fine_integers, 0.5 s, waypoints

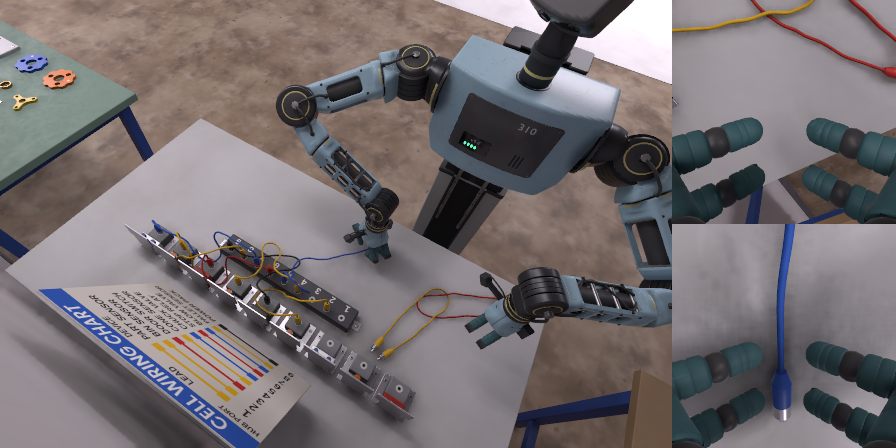R 285 -165 2, 0 0 -100, -55 -84 0, 25, tips 19 -20 109, 19 21 109, -19 21 109, -19 -21 109. L 401 179 154, -1 0 -100, -86 51 1, 25, tips 19 21 109, 19 -20 109, -19 -21 109, -19 20 109. Base. Camera 806 -30 930, -49 -24 -84, -52 85 6
28478,-16521,248,30064,-9009,-31,2514,1855,-2047,10912,1857,2087,10912,-1857,2093,10908,-1857,-2086,10914,40116,17850,15449,15474,-27270,-69,2519,1857,2094,10902,1857,-2045,10884,-1857,-2061,10883,-1857,2023,10852,0,0,0

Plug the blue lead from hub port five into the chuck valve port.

28422,-16445,-1058,30128,-8964,113,1084,1855,-1209,10915,1857,1292,10909,-1857,1298,10895,-1857,-1293,10904,40095,17841,15453,15474,-27271,-77,2484,1857,2039,10885,1857,-2061,10895,-1857,-2119,10906,-1857,2041,10863,-2,8,0
